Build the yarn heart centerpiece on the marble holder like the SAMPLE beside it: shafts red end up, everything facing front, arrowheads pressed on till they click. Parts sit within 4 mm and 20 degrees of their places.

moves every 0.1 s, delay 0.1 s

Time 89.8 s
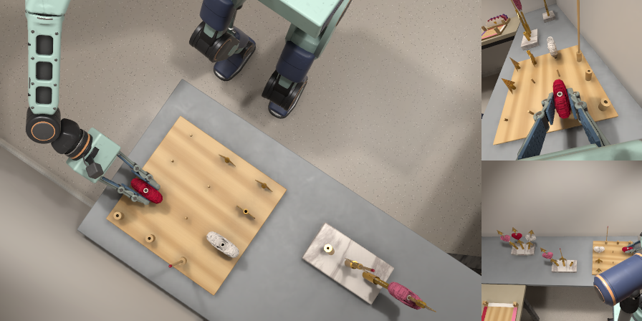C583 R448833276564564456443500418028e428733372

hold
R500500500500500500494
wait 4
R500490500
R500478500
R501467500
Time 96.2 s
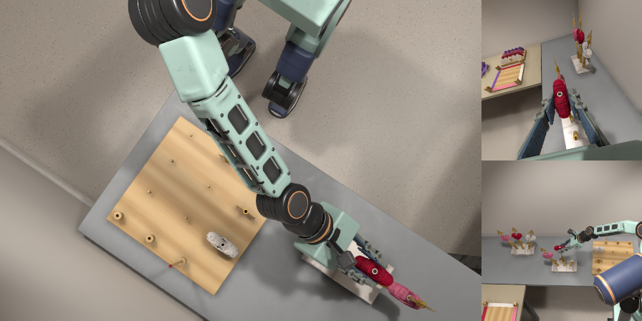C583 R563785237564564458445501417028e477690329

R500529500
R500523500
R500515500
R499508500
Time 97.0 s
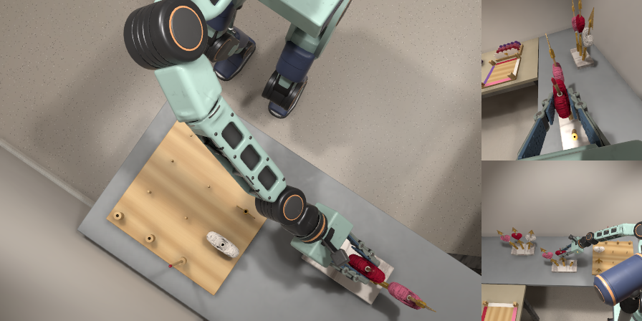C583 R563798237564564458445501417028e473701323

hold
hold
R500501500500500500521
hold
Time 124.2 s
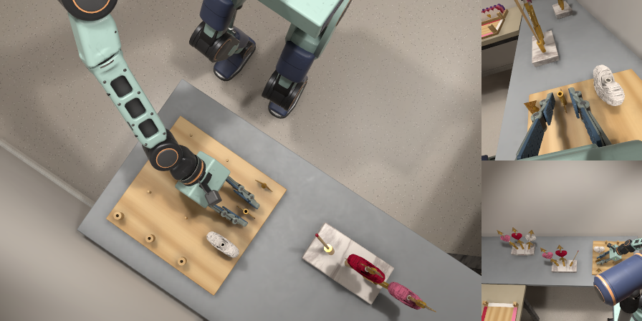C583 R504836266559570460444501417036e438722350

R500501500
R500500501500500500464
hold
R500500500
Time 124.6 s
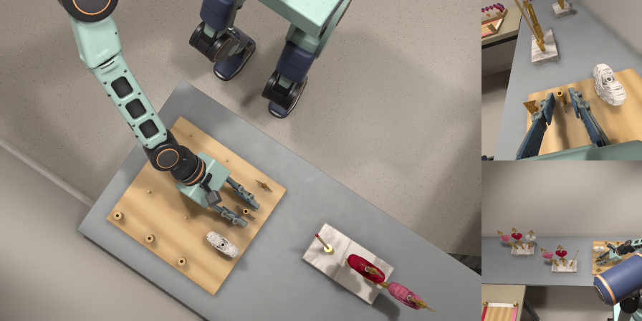C583 R504837266559570460444501417033e438723350

hold
hold
hold
hold
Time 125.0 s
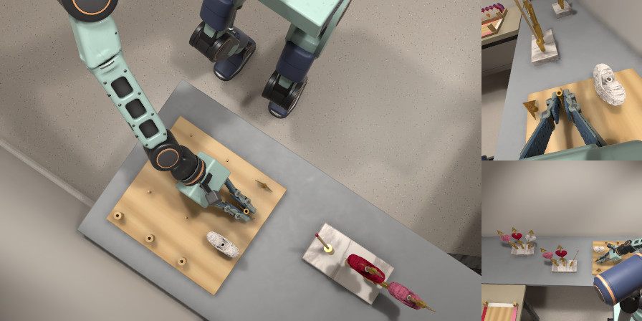C583 R504837266559570460444500417011e438723350

hold
R500490500
R500478500
R501467500e505472507
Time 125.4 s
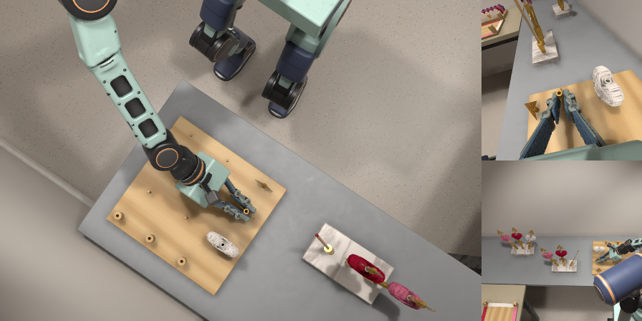C583 R504834266559570460444501417011e438721350

R503459500500500499500e506469510
R508453501498500496500e501475518
R513451501495499492500e494488525
R516449501493499489500e489497529
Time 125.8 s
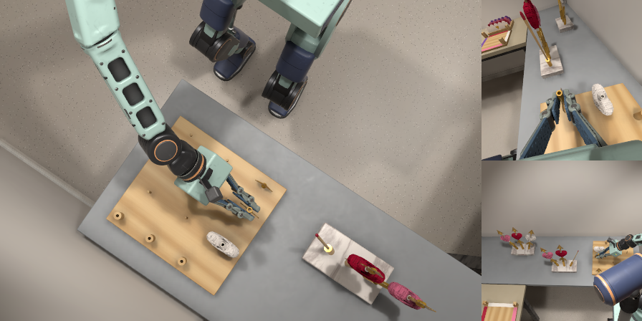C583 R506815266561568459443501418011e440709355

R518449500493499489500e488502528
R517453500493499489500e489504525
R516458500494499490500e491506521
R513466500495499492500e492507516
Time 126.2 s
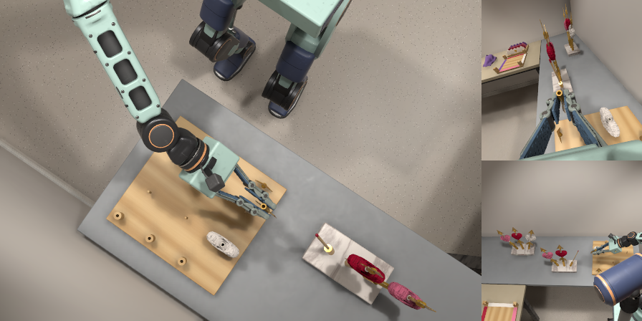C583 R513794266570554453444501417011e436707366

R510474500496499493500e494506512
R506482500497500495500e496505508
R504490500498500497500
R502495500
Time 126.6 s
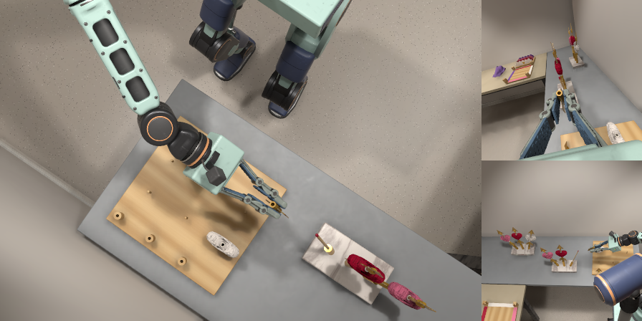C583 R517783266575545451445501417011e434708372

hold
hold
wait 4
R507497495
R515494490
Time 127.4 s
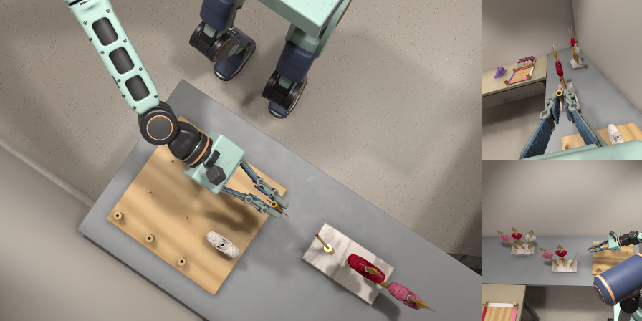C583 R517783266575544451445501417011e434709372

R523491484
R527489482
R526490482
R522491485
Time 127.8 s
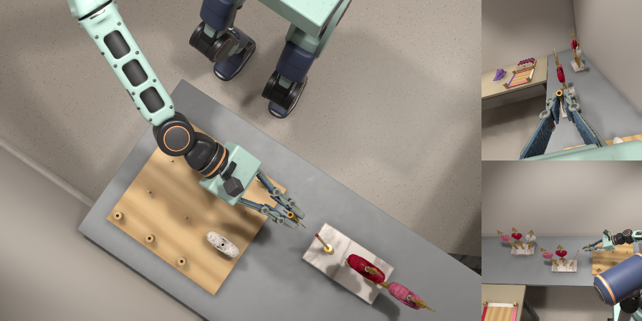C583 R526779260575545452445502416011e437707364

R516495489
R510500493
R505504496
R502505499
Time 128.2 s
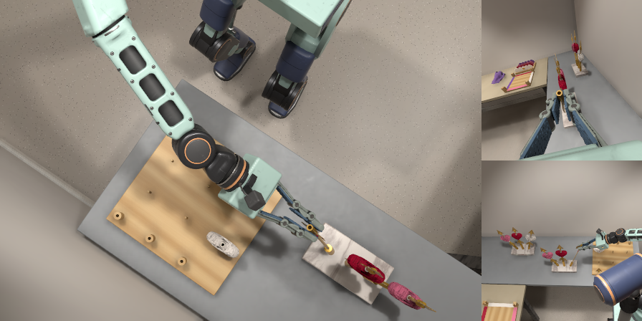C583 R534777255575545451445501417011e440705357

R501504500
R501504499
R501505499
R501504499
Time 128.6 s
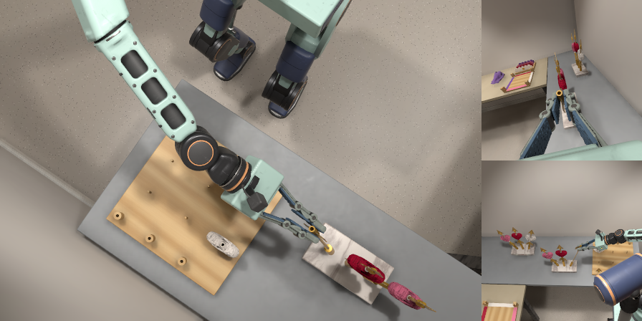C583 R535779255575545451445502417011e440707356

R501503499
R501503499
hold
hold
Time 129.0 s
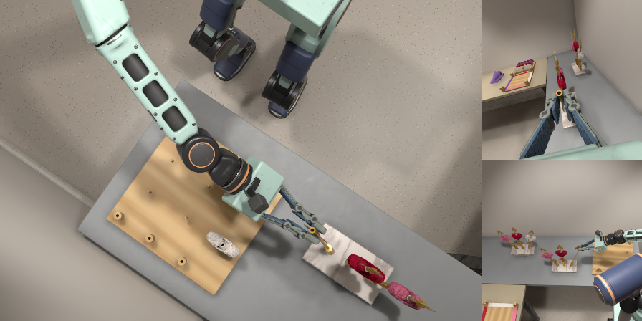C583 R535781255575545451445502417011e440709355

hold
R503509499
R506520497
R508530494
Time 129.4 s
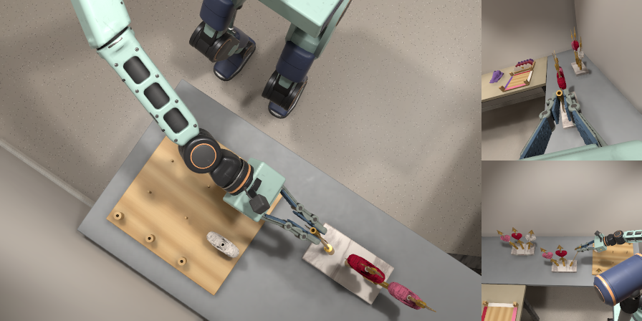C583 R536784254575545451445501416011e440710354

R509535493
R511537494
R511536493
R511537493
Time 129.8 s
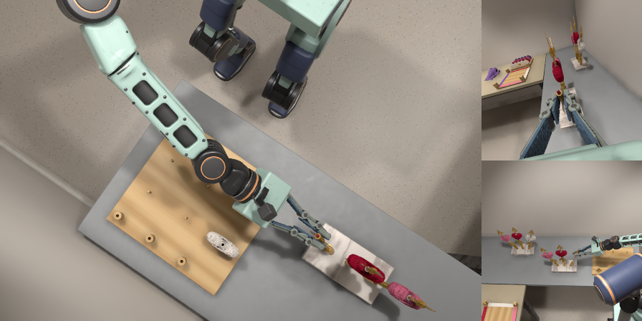C583 R541799252575544452445502416011e439723347

R510537493
R509535494
R509530495
R507525496
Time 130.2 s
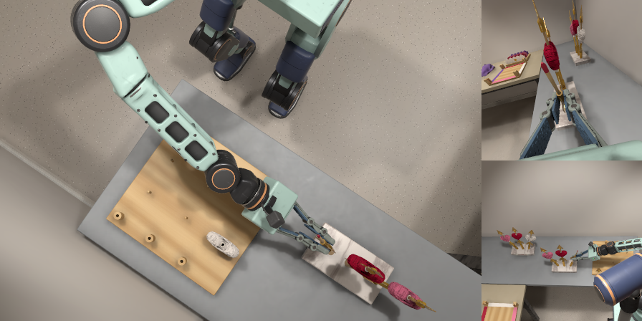C583 R545815249575545452445502416011e441737341

R506519497
R504513498
R502507499
R502504499
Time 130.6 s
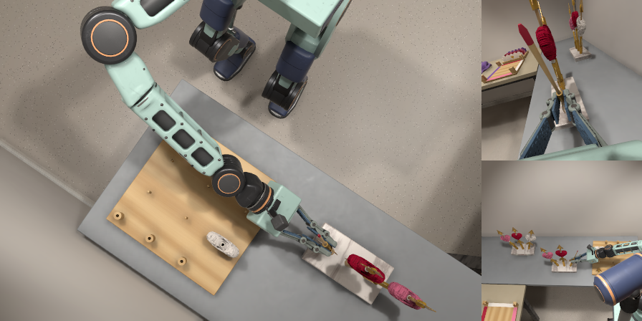C583 R547822248575545452445502416011e442745338

hold
hold
R500501499
hold
hold
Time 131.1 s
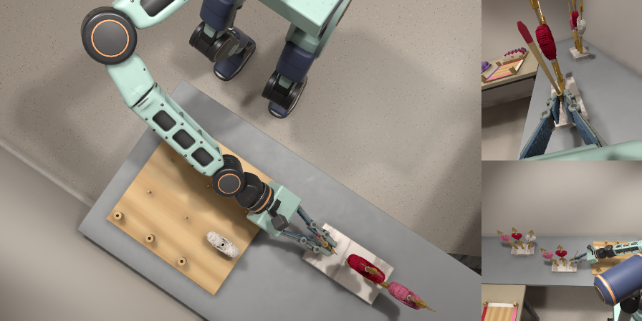C583 R547822248575545451445501416011e443746338

hold
R500500500
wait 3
R500500500500500500531
hold
hold
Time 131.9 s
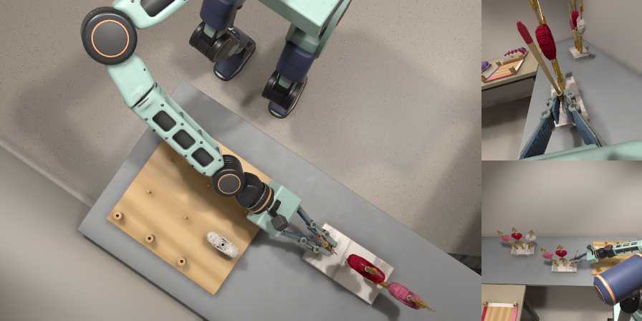C583 R547822248575545452445502416012e443746338

hold
hold
hold
hold
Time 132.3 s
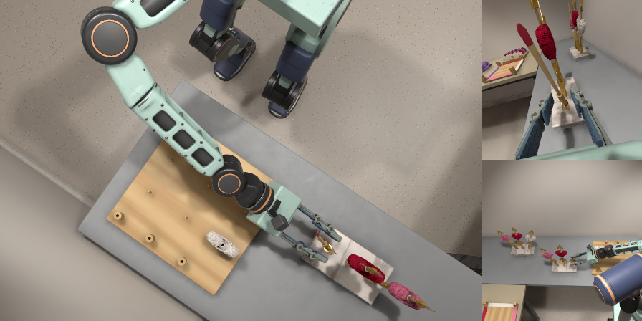C583 R547822248575545452445502416042e443746338

hold
R493497504500500500514
R485493509
R473488513500500501500
R463485511
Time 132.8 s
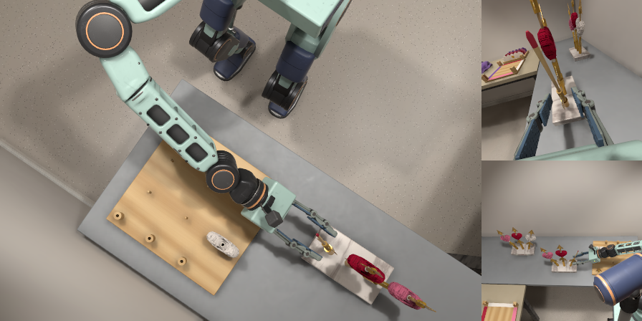C583 R543820250575545451445501417054e441744341

R455486501503500504500
R451490491505500506500
R450492483506500507500
R449495482506500508500
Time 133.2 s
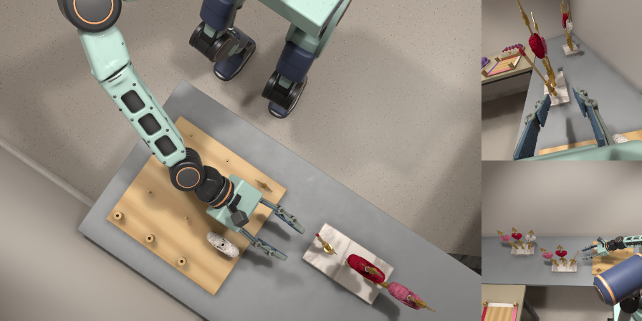C583 R523815249572552453444501417056e438729347

R449499487505501508500
R450503494505501508500
R454507502505501507500e503488502
R460510508504501506500
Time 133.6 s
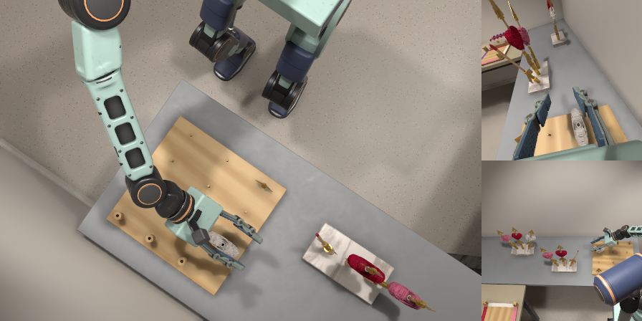C583 R501815245565563457444501417056e443716344

R469511512503501505500
R478509511503500505500
R486507508
R492505505501500502500
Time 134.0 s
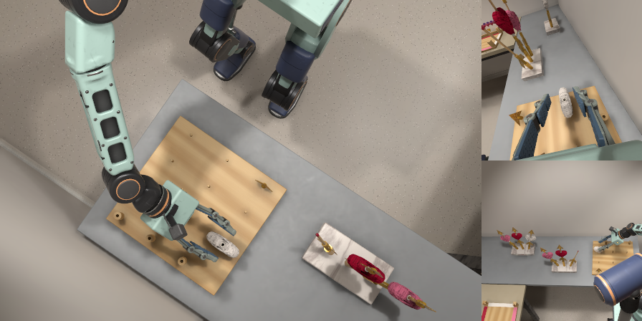C583 R489819249560569460443501418056e443714346

R496503503
hold
hold
hold
hold
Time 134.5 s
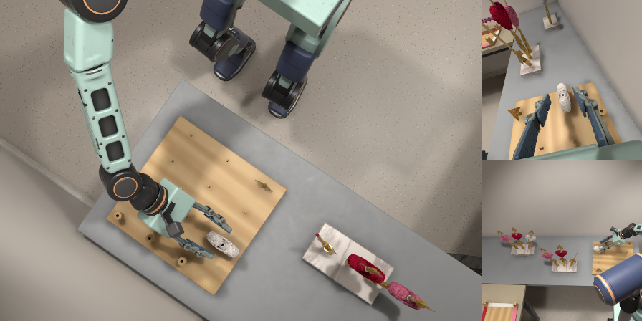C583 R487820250559570460443501418056e443714346

R503506498
R506513496
R508519494
R508522494
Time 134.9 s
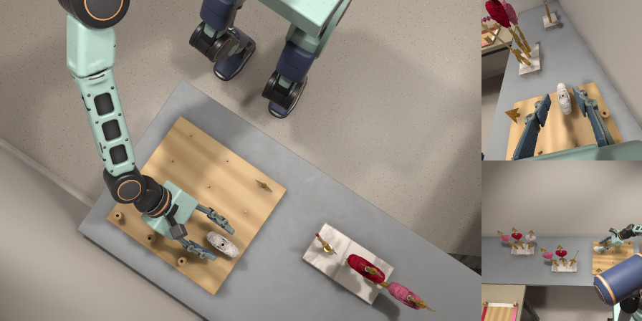C583 R489824249559570460443501418056e443716345

R507521496
R503517498
R501511499
R501507499
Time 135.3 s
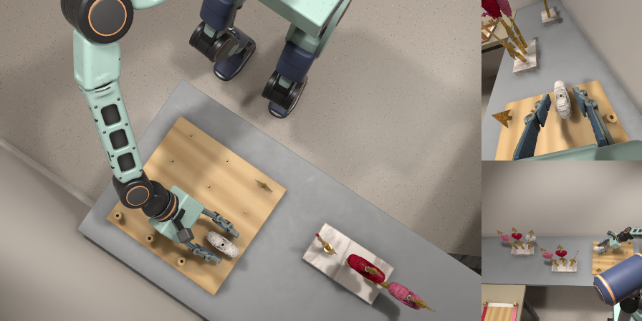C583 R491832248559570460443501418056e443722341

R500503499
hold
hold
R500500500500500500467
hold
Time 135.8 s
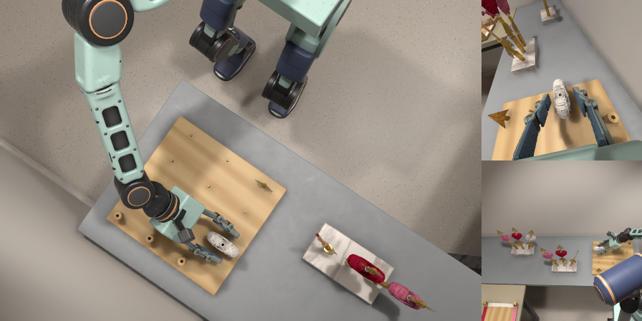C583 R491833247559570460443501418056e443724341

hold
hold
hold
hold
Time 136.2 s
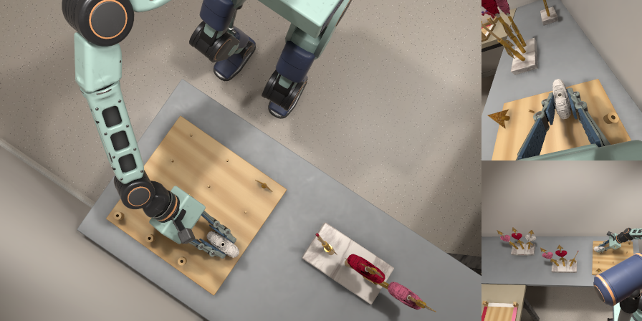C583 R491833247559570460443501418029e443724341

hold
hold
R500489500
R500478501
R501466501
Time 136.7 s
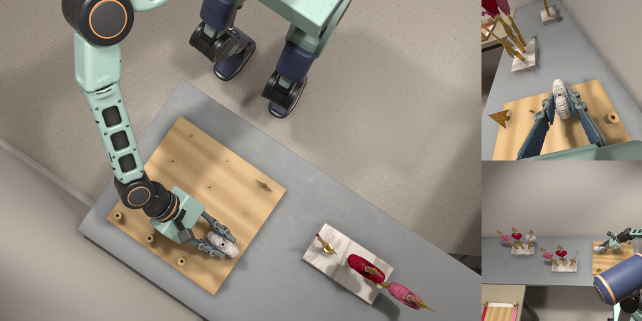C583 R491832247559570460443501418028e443723341

R503461503e503471511
R508457510499499498500
R515457517497499495500
R523459524495499492500
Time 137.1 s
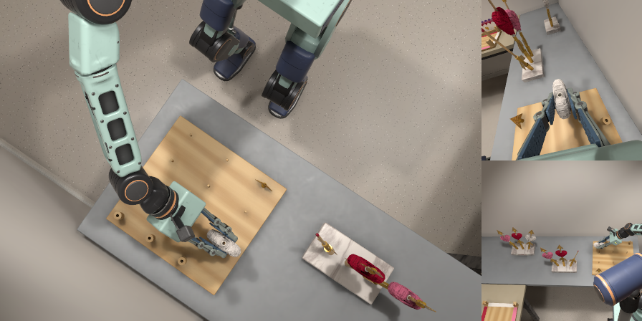C583 R493815249559570460443501418028e444710346

R527462528495499491500
R528462531494499491500
R527464530494499491500
R525467527495499491500
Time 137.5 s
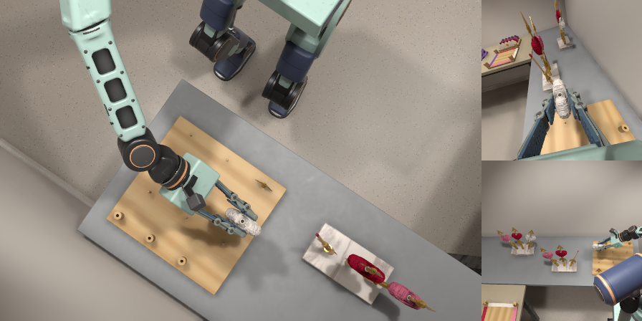C583 R503798261567559455443501418028e440702362

R523471524496499492500e489505532
R519476520496498493500e490507527
R514482515497499494500
R509488510498499496500
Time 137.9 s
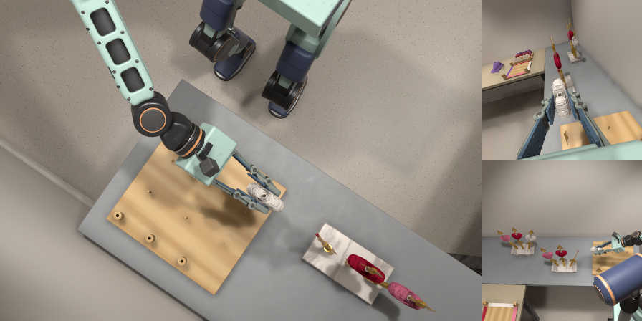C583 R513784272573549452444501417028e436702376

R505493506
R503496502499500499500
hold
hold
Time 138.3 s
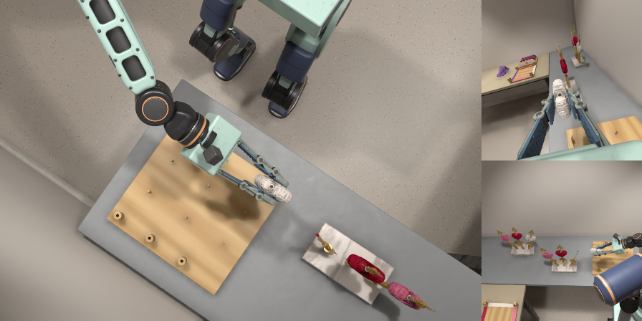C583 R516780275575545451445501417028e435703379

hold
hold
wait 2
R506497493
R514494485
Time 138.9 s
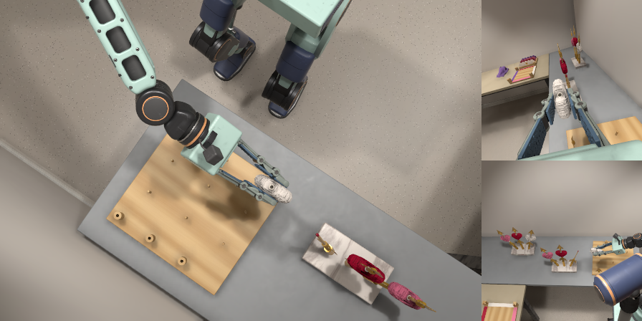C583 R516780274575544451444501417028e435703380

R522491476
R526488471
R526487472
R524488475500500500500
